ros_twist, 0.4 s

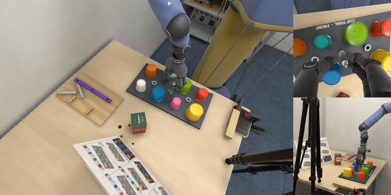R 341 -500 90, 6 8 -100, 66 74 10, 21, tips 0 -22 176, 15 21 178, -15 21 178. Base. Camera 831 -669 783, -49 4 -87, -4 100 7

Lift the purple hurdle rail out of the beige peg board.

twist: {linear: {x: 0.000, y: 0.000, z: 0.041}, angular: {x: 0.00, y: 0.00, z: 0.02}}
gripper: {position: 0.027}
thumb: {thumb_x: 0.000, thumb_y: -0.013, thumb_z: 0.000}
index: {index_x: 0.000, index_y: 0.009, index_z: 0.000}
middle: {middle_x: 0.000, middle_y: 0.011, middle_z: 0.000}
cmd_vel: {linear: {x: 0.000, y: 0.000}, angular: {z: 0.000}}
